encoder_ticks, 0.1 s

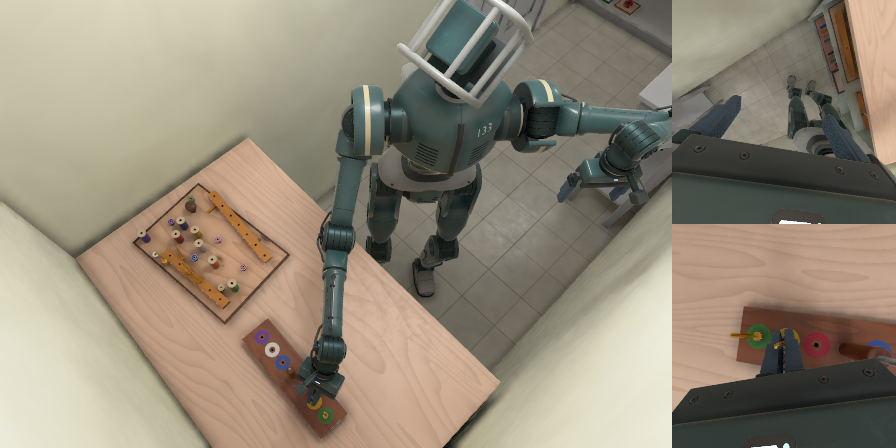R joints 44 12 -4 53 -2 -70 -152, 662 -374 72, 43 -26 -87, -51 -86 0, 4. L joints 127 68 -83 123 -54 115 -117, 289 279 455, 0 0 -100, 0 -100 0, 110. Torso joints 508. Base. Camera 828 -302 1421, -45 0 -89, 3 100 -1
2546,2190,1999,2649,2026,1254,322,4,3490,2826,1101,3442,1434,3360,722,110,508,0,0,2048

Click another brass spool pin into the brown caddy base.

2544,2189,1997,2635,2026,1269,325,0,3490,2826,1101,3443,1435,3360,722,110,508,0,0,2048
